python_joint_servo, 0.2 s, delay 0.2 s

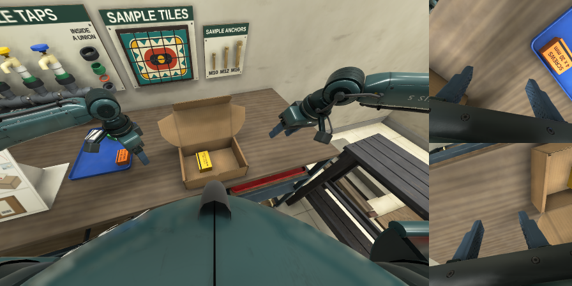R joints 117 61 -123 119 -88 57 -139, 445 -225 963, 26 22 -94, -27 95 15, 55. L joints 77 63 -85 116 81 -86 11, 403 270 899, 1 0 -100, 66 75 0, 83. Torso joints 390. Base. Head 0 50. Camera 106 0 1314, 64 0 -77, 0 -100 0
right.servo_j([2.036, 1.068, -2.146, 2.076, -1.544, 0.994, -2.431])
right.gripper.move(0.055)
left.servo_j([1.340, 1.100, -1.489, 2.018, 1.418, -1.498, 0.197])
left.gripper.move(0.083)
torso.move(0.390)
base.move(0.000, 0.000, 0.000)
head.move(0.000, 0.871)

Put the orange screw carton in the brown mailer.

left.servo_j([1.321, 1.188, -1.478, 1.767, 1.443, -1.452, -0.630])
left.gripper.move(0.087)
